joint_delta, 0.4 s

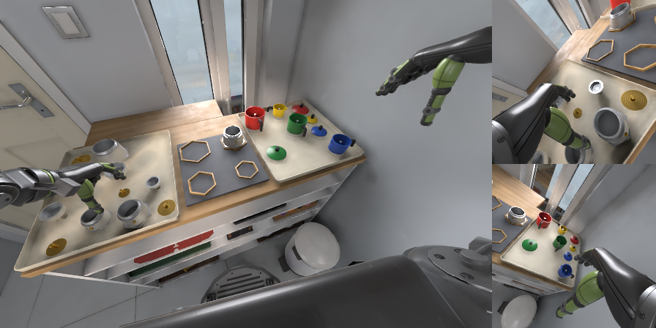R joints 45 94 -1 116 97 -95 26, 343 -409 313, 0 0 -100, 100 0 0, 96, tips 15 -12 123, 21 106 124, 4 106 125, -13 107 122, -28 104 102. L joints 86 88 -87 131 68 -58 38, 400 310 99, 1 -1 -100, -98 21 -1, 89, tips 15 5 124, 24 -99 125, 6 -99 125, -10 -41 66, -22 -39 59. Torso joints 407. Base. Camera 96 -16 501, 62 -13 -77, -20 -98 0

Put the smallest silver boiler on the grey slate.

R496500503500500501500500 L465637485495541582391499t500501500i500500500m500500500r500500500l501500500 B500500500
